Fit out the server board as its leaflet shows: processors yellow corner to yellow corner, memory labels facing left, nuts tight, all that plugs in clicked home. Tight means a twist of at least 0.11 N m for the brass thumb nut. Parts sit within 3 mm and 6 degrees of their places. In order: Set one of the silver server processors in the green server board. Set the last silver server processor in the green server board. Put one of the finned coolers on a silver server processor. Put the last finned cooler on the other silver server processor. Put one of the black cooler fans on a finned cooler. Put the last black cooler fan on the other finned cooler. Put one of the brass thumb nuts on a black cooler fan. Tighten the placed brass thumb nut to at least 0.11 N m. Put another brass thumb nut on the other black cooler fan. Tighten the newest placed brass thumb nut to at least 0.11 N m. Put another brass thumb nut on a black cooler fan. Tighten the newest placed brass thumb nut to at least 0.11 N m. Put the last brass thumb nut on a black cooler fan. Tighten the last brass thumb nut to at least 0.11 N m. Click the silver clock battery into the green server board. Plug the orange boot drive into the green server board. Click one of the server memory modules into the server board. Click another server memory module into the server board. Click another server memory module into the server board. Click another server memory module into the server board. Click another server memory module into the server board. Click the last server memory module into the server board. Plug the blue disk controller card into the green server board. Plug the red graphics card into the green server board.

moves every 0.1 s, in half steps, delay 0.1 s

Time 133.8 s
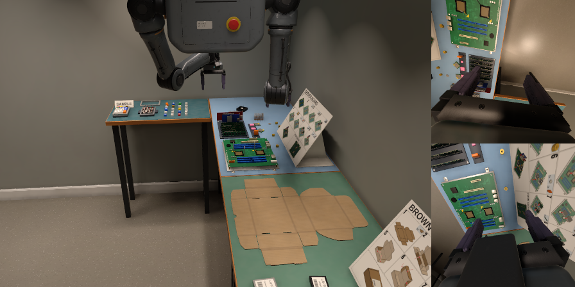C527 R574663684500600500600500507094e556614595 L493644699500600500400500494094e450606622

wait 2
Le492498507
hold
Le489496513
hold
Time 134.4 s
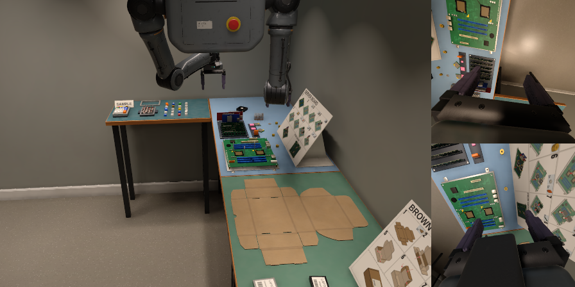C527 R574662684500600500600500507094e556614595 L493643699500600500400500494094e449606623

Le494496513
hold
hold
hold
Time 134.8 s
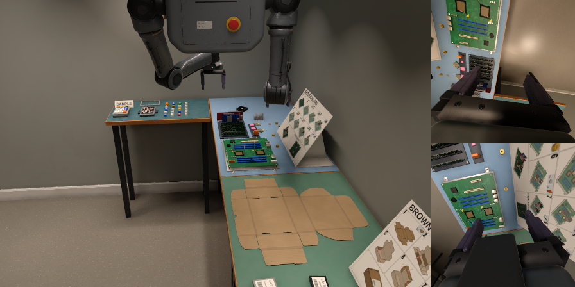C527 R574663684500600500600500507094e556614595 L493644699500600500400500494094e447605625

B500500499
B500501494
B500502488
B500503481
B501504474
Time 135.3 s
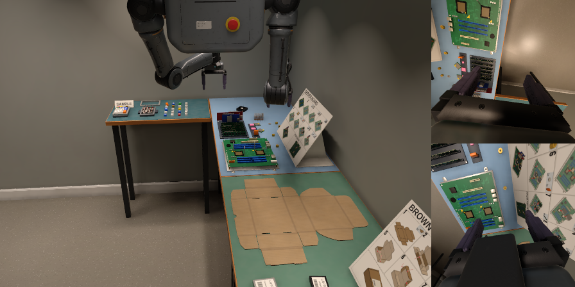C527 R576663682500600500600500505094e556614594 L495644699500600500400500495094e447605626

B501504467
B501505461
B500506455
B501507450
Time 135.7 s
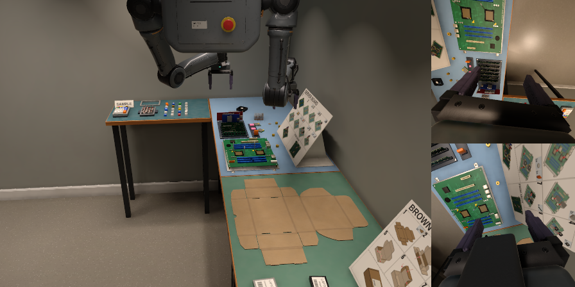C527 R583662674500600500600500495094e555614588 L504644699500600500400500505094e450605631

B501508444
B501509439
B501510435
B501510431
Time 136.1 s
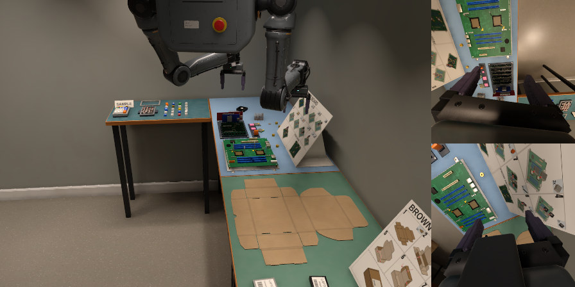C527 R594662658500600500598500478094e551614578 L520644696500600500402500522094e455605639

B502510428
B502511425
B502511422
B502511420
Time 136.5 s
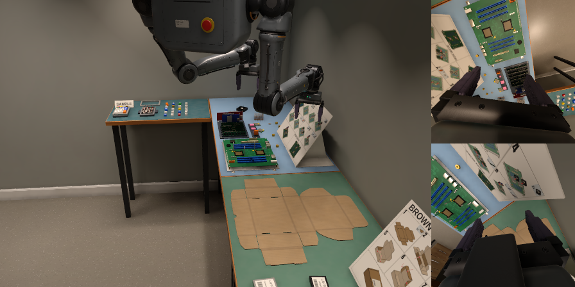C527 R603662636500600500590500457094e544614567 L540644689500600500410500543094e464605647

B502511418
B502512418
B502512417
B501512418
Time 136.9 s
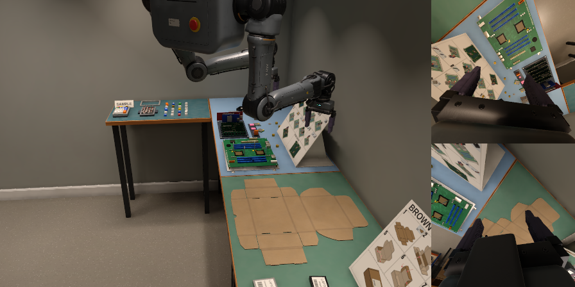C527 R608662608500600500577500436094e533614556 L560644675500600500423500564094e476605654

B501511419
B502511420
B502511421
B502511424
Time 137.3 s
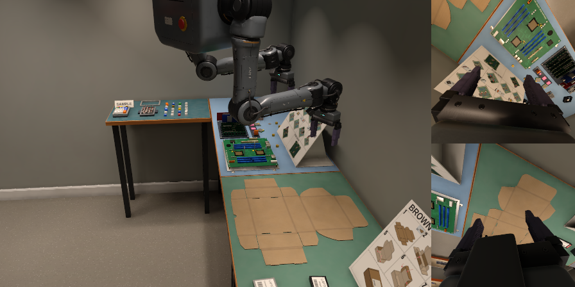C527 R605663580500600500558500419094e520614549 L576644657500600500442500581094e489605658

B502510428
B501510431
B501509435
B501509440
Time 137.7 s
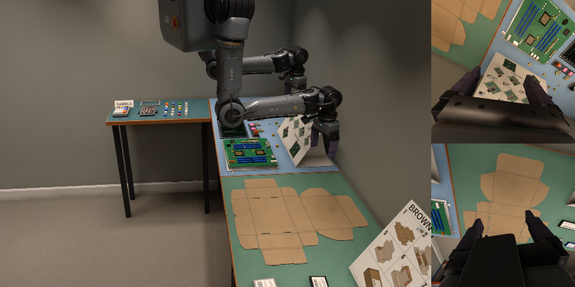C527 R597662556500600500538500408094e507614545 L586644638500600500462500592094e501605658

B501508445
B501507450
B501506456
B501505462
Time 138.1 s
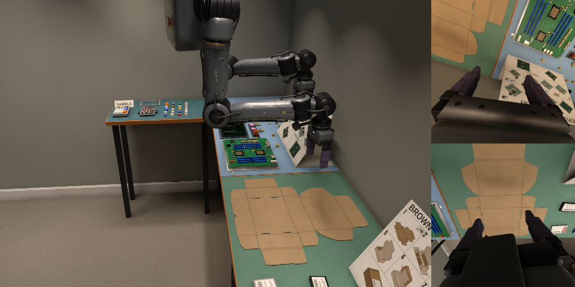C527 R587663540500600500522500402094e497614544 L590644622500600500479500598094e510605657

B501505468
B500504474
B500503481
B500501488
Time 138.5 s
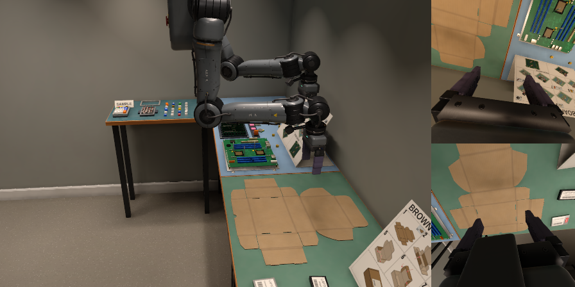C527 R580662531500600500511500401094e490614544 L592644613500600500489500599094e516605655

B500500495
hold
hold
hold
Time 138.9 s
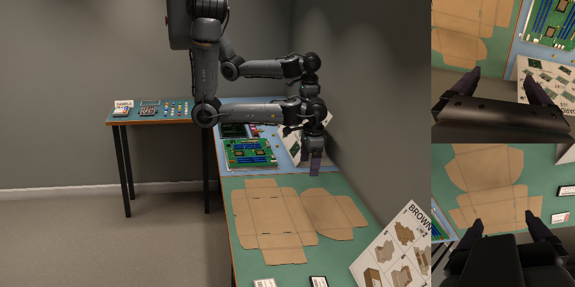C527 R578663529500600500509500400094e489614544 L592644610500600500491500600094e517605654

hold
hold
Re499500491
hold
Re499500482
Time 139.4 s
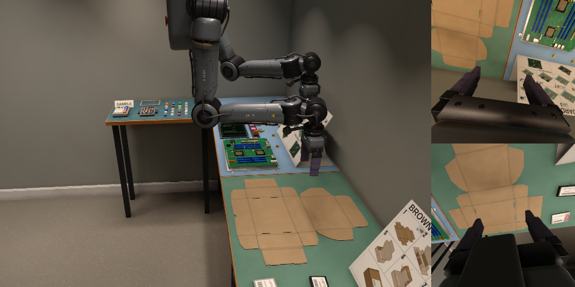C527 R578662529500600500509500400094e489614543 L592644610500600500491500600094e517605654

hold
R494486482500496500500e499500482
R488468460500492500500e499498478
R484456445500488500500e496498474
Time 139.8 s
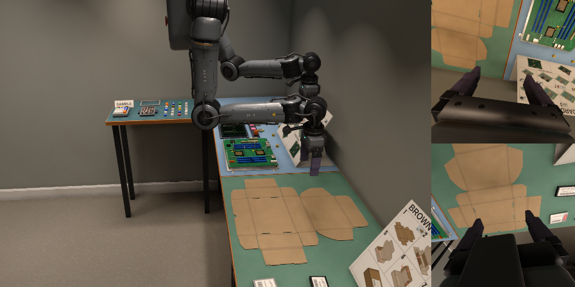C527 R577660526500600500511500401094e489614540 L592644610500600500491500600094e517605654

R479452440500486500500
R475448438500486500500
R472446436500486500500
R467444436498484501500
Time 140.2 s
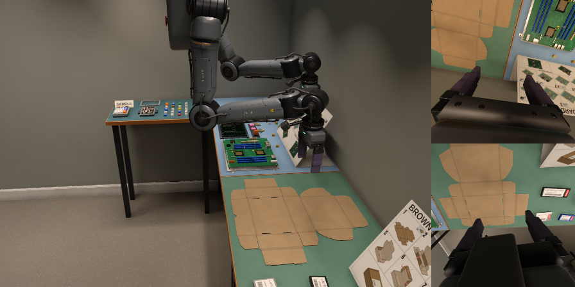C527 R572649513501600500521500402094e488614536 L592644610500600500491500600094e517605654

R463442436498484501500e502500496
R470452445500486500500e522504538
R478474471500492500500e540502576
R489494493e529500557
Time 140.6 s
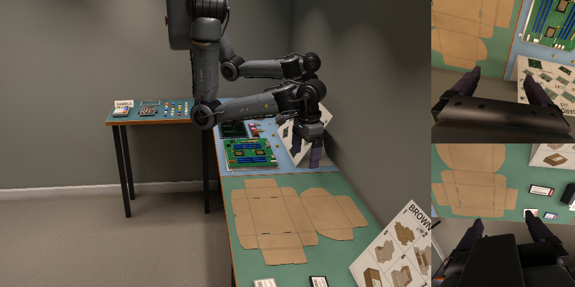C527 R565638500501600500532500405094e490614539 L592644610500600500491500600094e517605654

hold
R499500498498500501500
hold
hold
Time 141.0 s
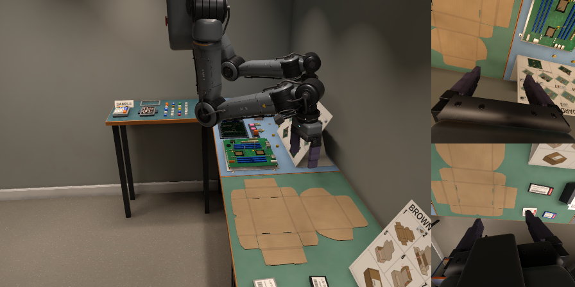C527 R564638500500600500533500406094e493614546 L592644610500600500491500600094e517605654

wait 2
L502502503
L504504511502502496500
L509510523504506495500
L515514533507508491500
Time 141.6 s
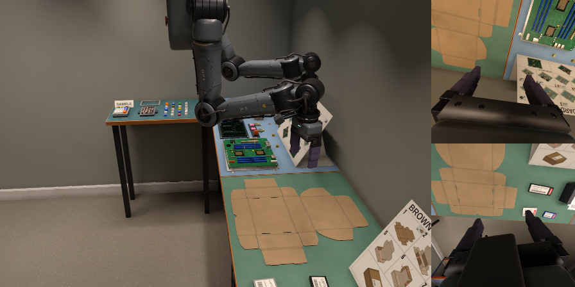C527 R564638500500600500533500406094e493614546 L592644611501600501492499600094e517605655

L520518546509512488500
L523520556511514487500
L526522568512518486500
L530522575516522484500
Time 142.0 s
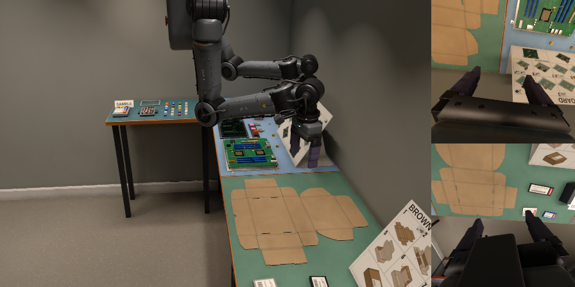C527 R564638500500600500533500406094e493614546 L596648621509599507500493600094e515607662

L531522584518524483500
L532520590520528479500
L531518596522534478500
L530514598524538481500
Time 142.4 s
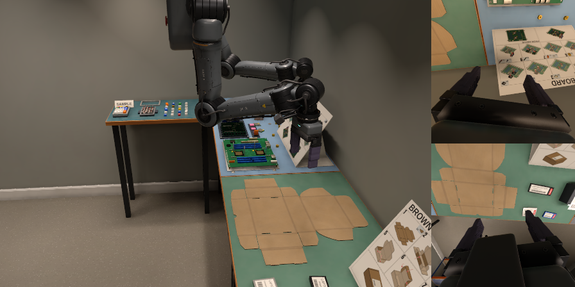C527 R564638500500600500533500406094e493614546 L603653639525595517517479596094e512608674

L528508599524540481500e472492583
L523504598527544482500e469484590
L516502595528548484500e466478589
L510498589529552486500e465472590
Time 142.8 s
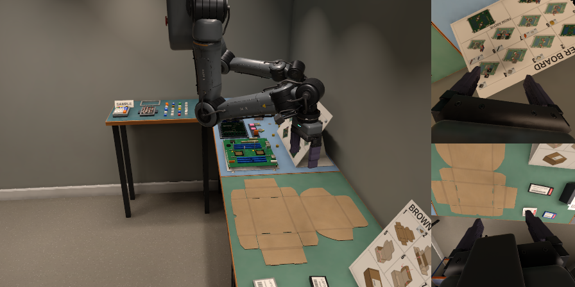C527 R564638500500600500533500406094e493614546 L609655661544586523541457581094e506606692

L500496591532554491500e463466591
L488498595535556496500e462458589
L481498594537556499500e461450588
L473496592537558504500e462442585
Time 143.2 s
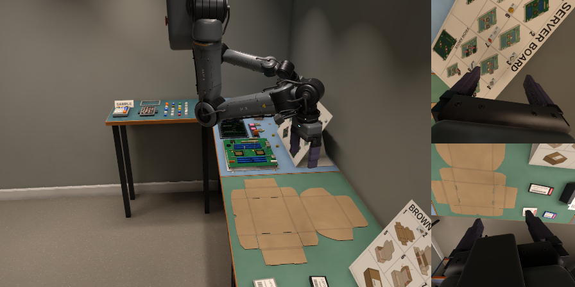C527 R564638500500600500533500406094e493614546 L609654682560577521564438545094e497598712

L464494586537558508500e461434581
L457492581537558508500e464428577
L451492575535560512500e465420571
L443490568534560515500e470416564
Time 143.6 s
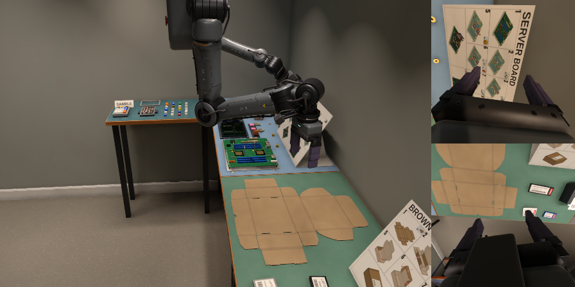C527 R564638500500600500533500406094e493614546 L600653703565575514576436487094e487579734

L438486564532558519500e473410557
L430488559528558521500e475410549
L429482558527556522500
L425482553526554524500
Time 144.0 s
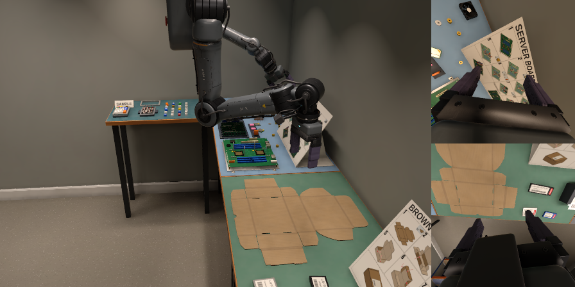C527 R564638500500600500533500406094e493614546 L588650715559580505569453446094e483564744

L422480548521552525500
L420478545520550526500
L420474545518546527500
L424472540513542527500
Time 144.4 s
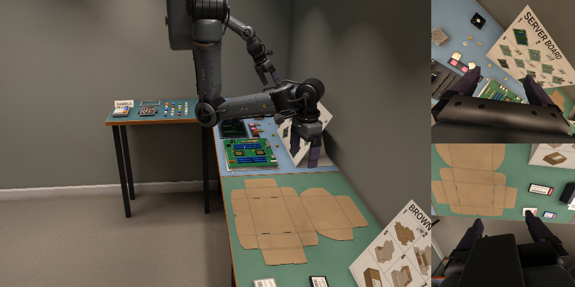C527 R564638500500600500533500406094e493614546 L570646727544590499547476415094e480543750

L424470537511538526500
L429468533510534524500
L434468530510530524500e505432497
L439470526507526524500
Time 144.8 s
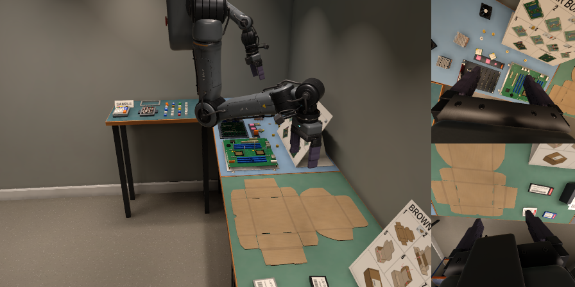C527 R564638500500600500533500406094e493614546 L553639735525597498522492403094e479525751

L446470522505524520500
L451472519504520519500
R500500500 L459474517503516517500
L469478514501514513500
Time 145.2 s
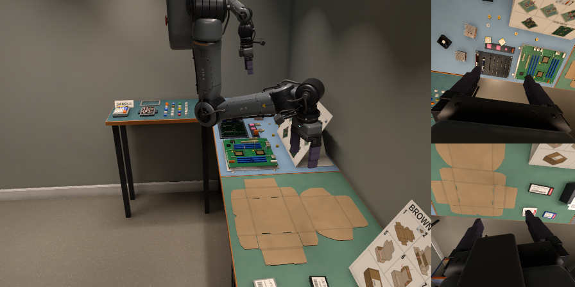C527 R564638500500600500533500406094e493614546 L541632740509600499504499400094e480513750

L474482511502510511500
L481488507502506508500
L489494504500504504500
hold
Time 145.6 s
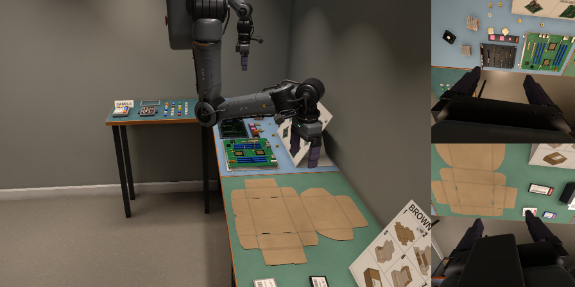C527 R564638500500600500533500406094e493614546 L535628743501600500496500400094e480507748

L500500500
hold
hold
hold
R500506500e503508501 L500506500e503502498
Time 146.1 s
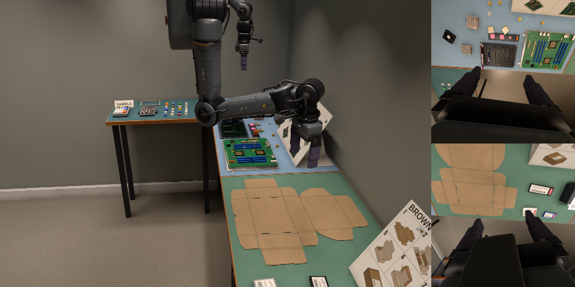C527 R564638500500600500533500406094e493614546 L534628743500600500495500400094e480507748

R500516500e503518501 L500516500e503512498
R500526500e503528501 L499526498e502524499
R500536500e502536499 L500534500e500534500
R500546500e500542500 L500544500e501546502
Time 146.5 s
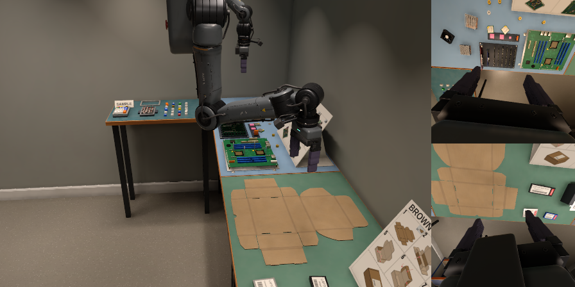C527 R564642500500600500533500406094e493617546 L534632743500600500495500400094e481510748

R500554500e497542502 L500554500e502554503
R500548500e498540501 L500550500e501548502
R500540500e500540500 L500540500e500542500
R500538500e500540500 L501538502e500540500
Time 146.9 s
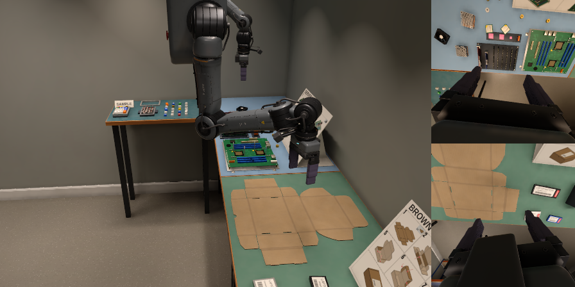C527 R564654500500600500533500406094e493629547 L534644743500600500495500400094e481523748

R500540500e500540500 L500540500e500540500
R500542500e500540500 L500542500e500542500
R500540500e500540500 L500538500e500538500
R500538500e500540500 L500538500e502538499
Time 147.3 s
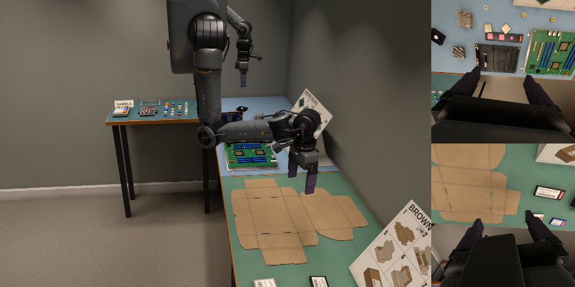C527 R564662500500600500533500406094e493636547 L534652743500600500495500400094e481530749

R500540500e500540500 L500540500e502540499
R500540500e500540500 L500540500e500540500
R500538500e502540499 L500538500e500538500
R500538500e502540499 L500538500e500540500
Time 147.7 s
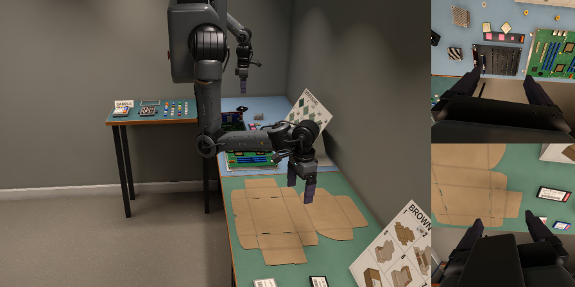C527 R564671500500600500533500406094e493644547 L534661743500600500495500400094e481538749

R500540500e500540500 L500540500e500542500
R500540500e500540500 L500540500e500540500
R500538500e502540499 L500538500e502538499
R500532500e503540498 L500532500e501532497
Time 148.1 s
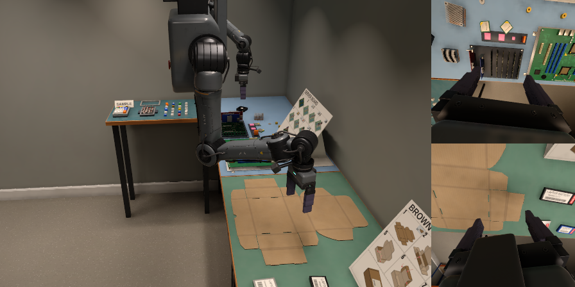C527 R564680500500600500533500406094e493653547 L534670743500600500495500400094e481547749

R500522500e503534498 L500522500e501524497
R500510500e503518498 L500510500
hold
hold
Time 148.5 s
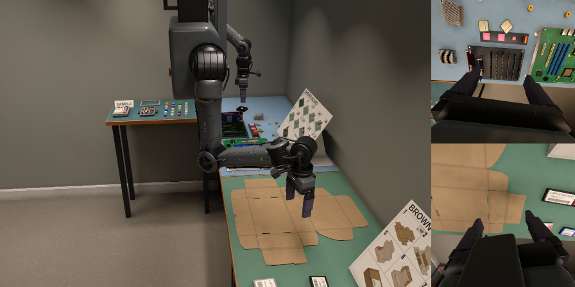C527 R564684500500600500533500406094e493660546 L534674743500600500495500400094e481552748

hold
hold
L516526511501496502493
L530550524501492502484
L535558528499490503500
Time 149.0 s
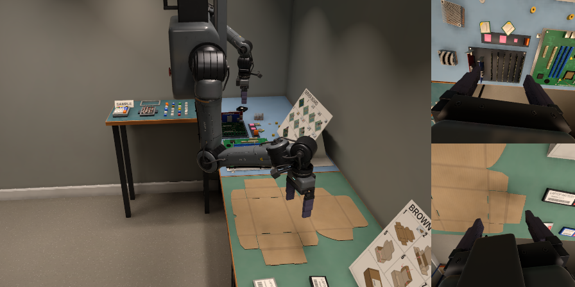C527 R564684500500600500533500406094e493660546 L537678745499600500497500400094e481556749

L533556532500490504500
L531558533502490503485e486666492
L535568533500488504500e517642478
L546572535500488504491e547612473
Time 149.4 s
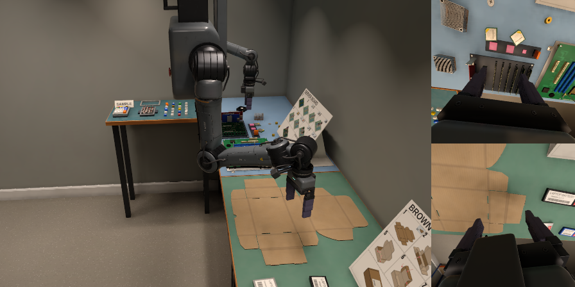C527 R564684500500600500533500406094e493660546 L544691752497600499506500400069e479588750

L549574536502490503500e562582471
L547574540502490503492e570564468
R498502501 L545572541502488503500
L542562536504490502496
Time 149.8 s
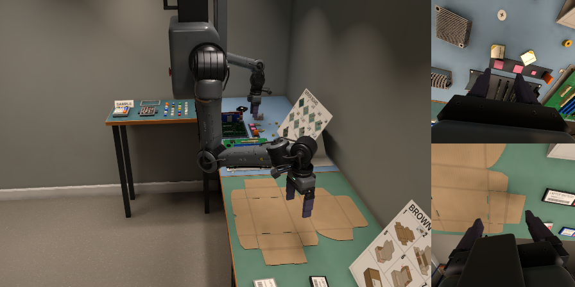C527 R564684500500600500533500406094e493660546 L554707760493600498514499401052e492608744

L532546527504492502500
L521530520
hold
L501502506
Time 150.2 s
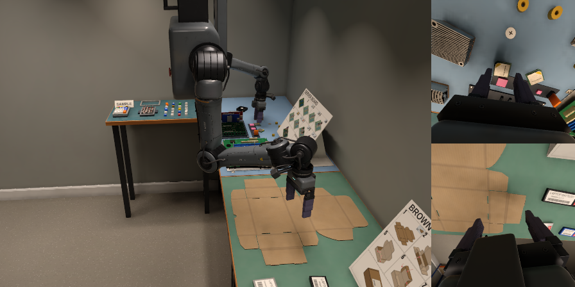C527 R564684500500600500533499406094e493660546 L560716764492600499519500402048e506616736

hold
hold
L501514502
L501528502501498502500
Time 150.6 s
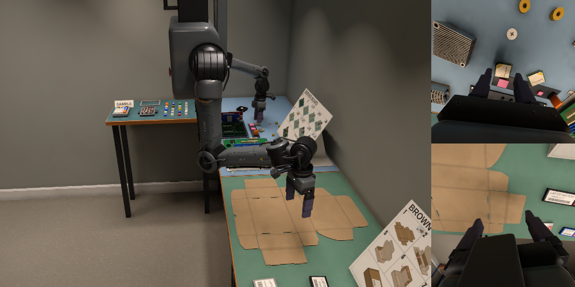C527 R564684500500600500533500406094e493660546 L560717765492600499519501402048e506616736

L500530500
L500524500
L498514501
R500500500
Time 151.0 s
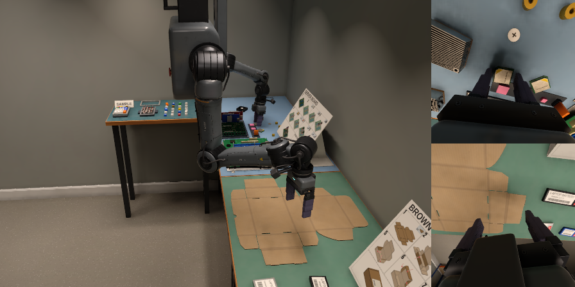C527 R564684500500600500533500406094e493660546 L559723765491600500520501402048e510618733

hold
L500500500500502500480
hold
L500500500500500500500
hold
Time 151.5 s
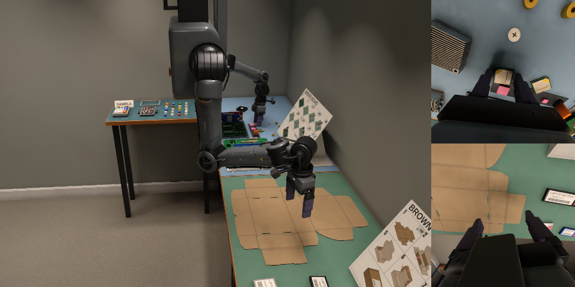C527 R564684500500600500533500406094e493660546 L559723765491600500519501402046e510618733

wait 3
L500500500500500500494
hold
hold
L501464497
L500430488500496500500
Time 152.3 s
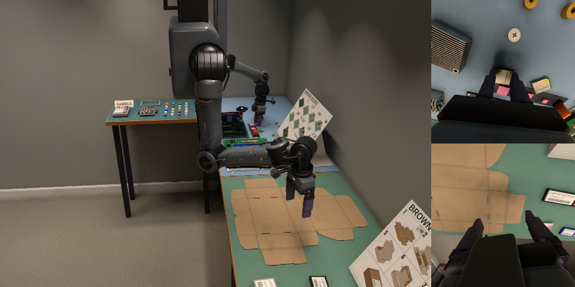C527 R564684500500600500533500406094e493660546 L559722765491600500519501402033e510618733

L495428464502482499500
L494446427502468499500
L492464403502462499500e458476523
L493474397502458496500e474466522
